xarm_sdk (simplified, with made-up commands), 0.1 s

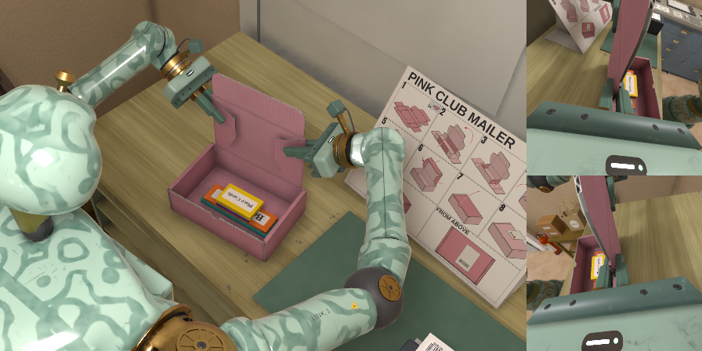R 566 -26 185, -9 87 -49, 99 10 0, 7. L 554 146 182, 1 -86 -50, -100 -1 0, 7. Base. Camera -123 -482 1118, 50 38 -78, 61 -79 0
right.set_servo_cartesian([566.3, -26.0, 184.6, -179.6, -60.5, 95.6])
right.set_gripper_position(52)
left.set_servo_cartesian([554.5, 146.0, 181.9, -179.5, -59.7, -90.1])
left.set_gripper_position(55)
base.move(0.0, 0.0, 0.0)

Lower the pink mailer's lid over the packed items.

right.set_servo_cartesian([567.1, -26.4, 184.1, -179.5, -60.5, 95.1])
right.set_gripper_position(0)
left.set_servo_cartesian([554.1, 146.1, 182.2, -179.4, -59.8, -90.4])
left.set_gripper_position(54)
base.move(0.0, 0.2, 0.0)
